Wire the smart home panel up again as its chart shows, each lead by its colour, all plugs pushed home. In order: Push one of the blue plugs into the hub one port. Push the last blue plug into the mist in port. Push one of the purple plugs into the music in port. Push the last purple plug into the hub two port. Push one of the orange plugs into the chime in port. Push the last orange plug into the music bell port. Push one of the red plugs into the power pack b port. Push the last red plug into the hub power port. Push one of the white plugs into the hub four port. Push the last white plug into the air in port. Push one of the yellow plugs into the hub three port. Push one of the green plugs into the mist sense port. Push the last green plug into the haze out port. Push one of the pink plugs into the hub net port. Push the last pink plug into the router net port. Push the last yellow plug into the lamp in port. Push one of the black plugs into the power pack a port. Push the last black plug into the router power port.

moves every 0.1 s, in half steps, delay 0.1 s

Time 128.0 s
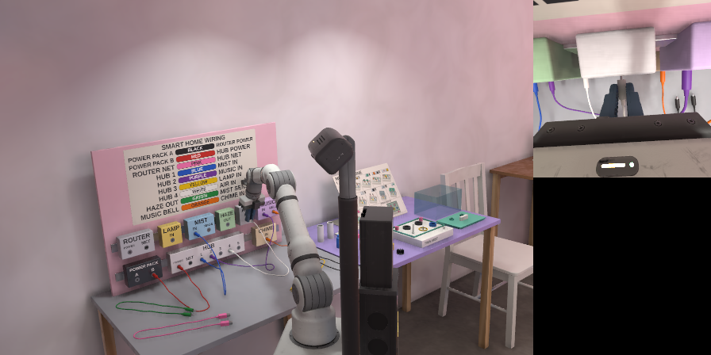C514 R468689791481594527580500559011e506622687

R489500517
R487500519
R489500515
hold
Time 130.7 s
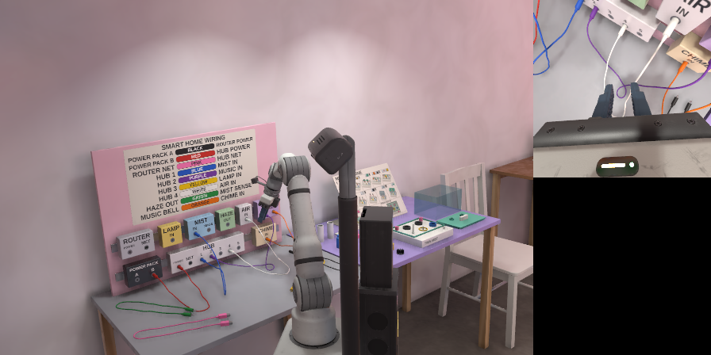C514 R485681758461592509519499598025e522602663

R546536411498432504500
R545540413496432504500
R545546413496432504500
R543552413496432504500
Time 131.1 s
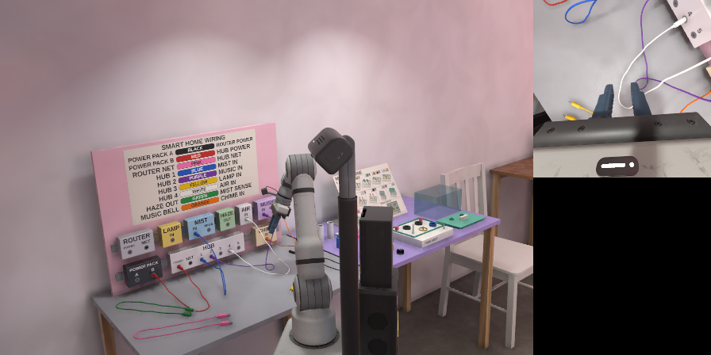C514 R495689739459590488471499596025e525601660

R545556413496432504500
R545562413494432504500
R545570415494432504500
R543578415494434502500
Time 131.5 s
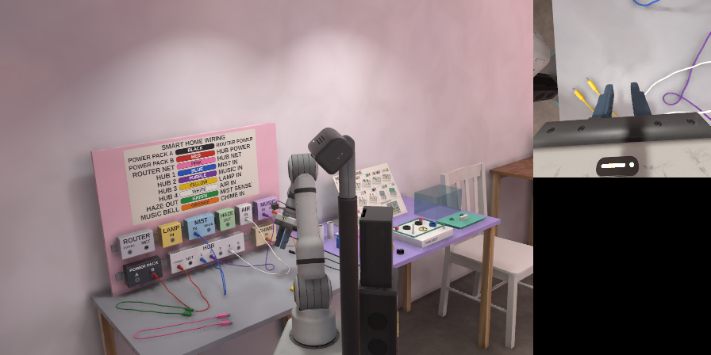C514 R504701721467588467430500571025e526601661

R539588421496438502500
R532590434496448500500
R521576459496468500500
R511554481
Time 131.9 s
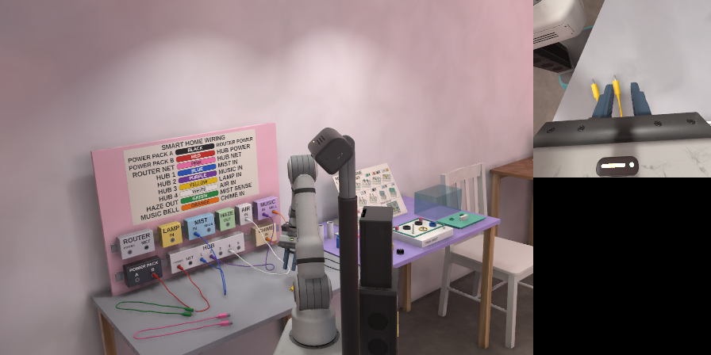C514 R511719706481587454407500537025e525604667

R506528494
hold
hold
hold
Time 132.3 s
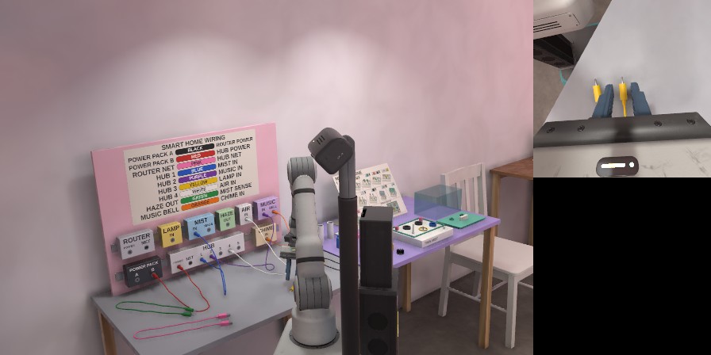C514 R512724705482587453406500535025e525605669

R500510502502498500500
R500522502
R500530502
R502530502
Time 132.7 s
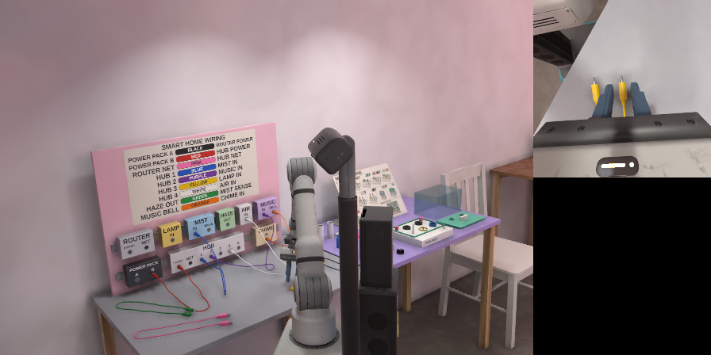C514 R512728705483587454406500535025e525607672

R502526502
R500522500
R500514500
R500508500
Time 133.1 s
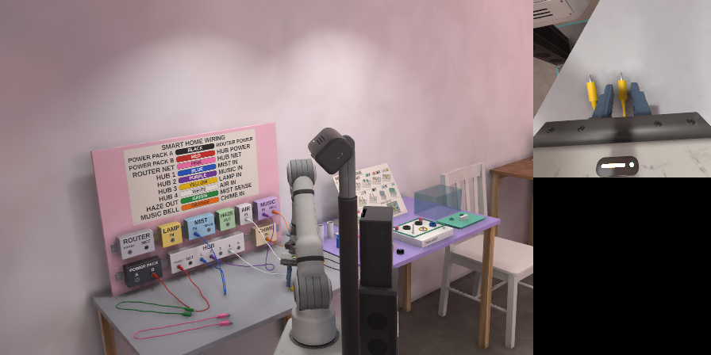C514 R512733705483587454406500535025e525609675

hold
hold
R500500500500500500474
hold
hold
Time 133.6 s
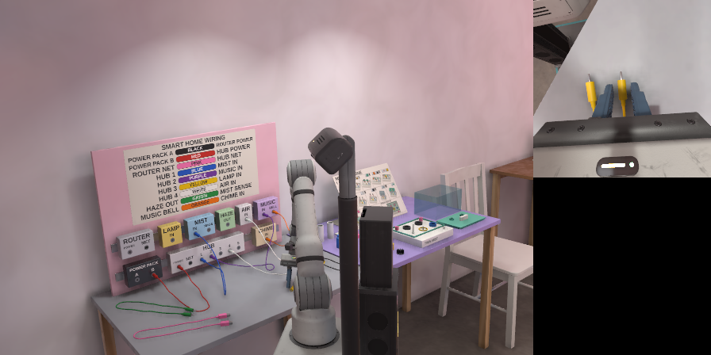C514 R512733705483587454406500535025e525609675

hold
hold
hold
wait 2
R496476502500502500500
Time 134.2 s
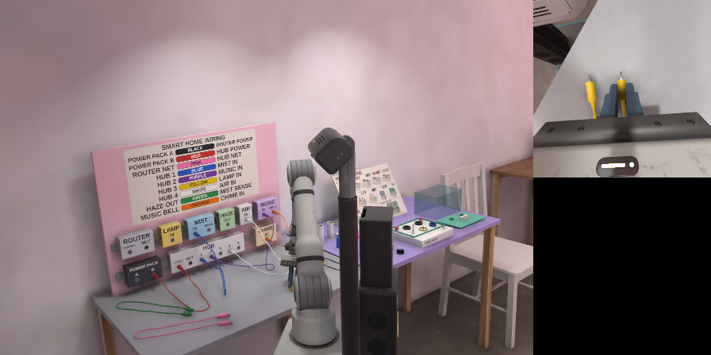C514 R512733705483587454406500535011e525609675

R490450507500510500500
R471426518500530500500
R452418533500552500500
R439426544500562500500
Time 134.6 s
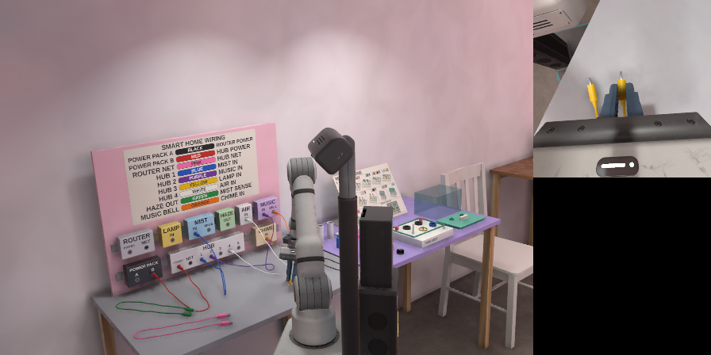C514 R508722708476587457412500548011e525604667

R433444546500566500500
R429462549498566502500
R429470549500566502500
R431478551502566502500
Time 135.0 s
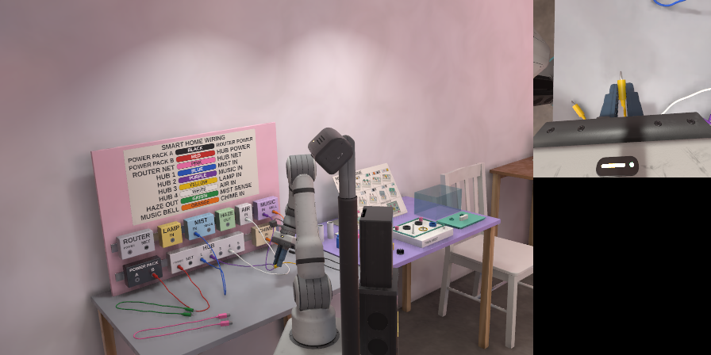C514 R494711718459587472444501583011e524602662

R431482551502566500500
R431488551500566500500
R429492553500566500500
R429496553502566500500
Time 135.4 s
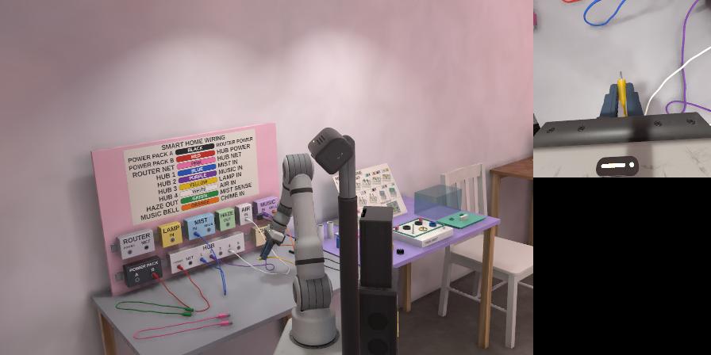C514 R480708728451587493488501599011e520600659

R429498553502566500500
R429502555502566500500
R428506559502566500500
R430512559502562500500
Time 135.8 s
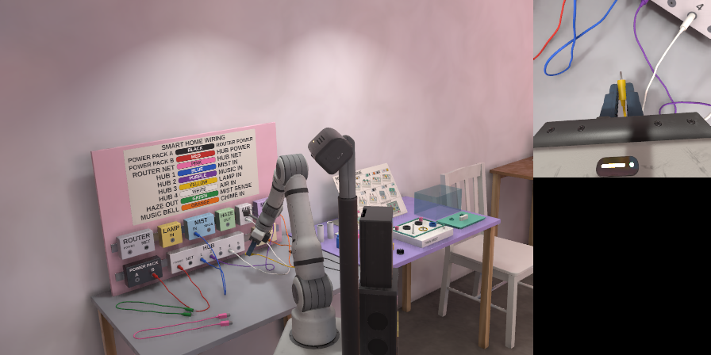C514 R465707740454587517534500594011e514601659

R433518556502558500500
R437520554502552500500
R441524552502544500500
R447532551502538500500
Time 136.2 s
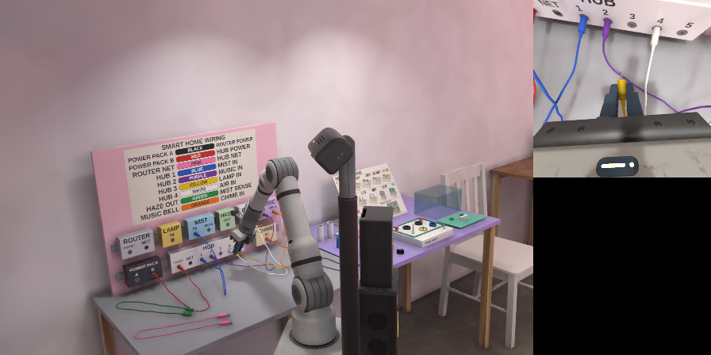C514 R452711751464587534568500573011e504606665

R453536549502532500500
R463536540502520500500
R474530530
R487518517
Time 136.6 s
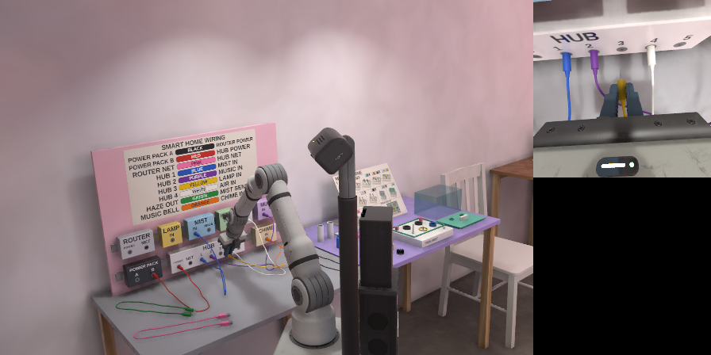C514 R443718760471587540581499559011e497613672

hold
hold
hold
R497500508
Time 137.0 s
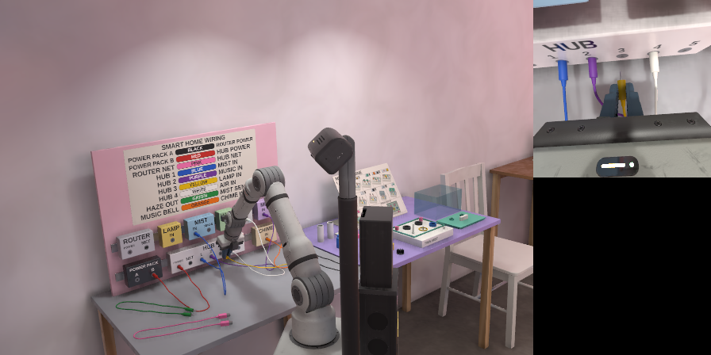C514 R442719762471587541581499559011e496614673

R493500518500500502500
R491502523
R491502521
R491500517
